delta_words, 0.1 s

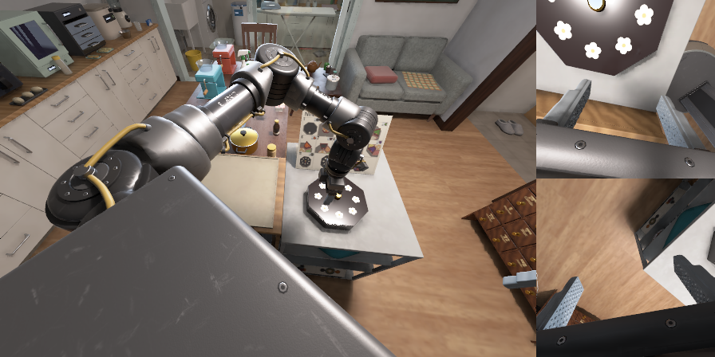R 525 404 3, 0 100 0, -75 0 66, 110. L 212 560 352, 0 100 0, -11 0 -99, 80. Base. Head 41 54. Camera 768, 0 81 59, 100 0 0

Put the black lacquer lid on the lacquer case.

done
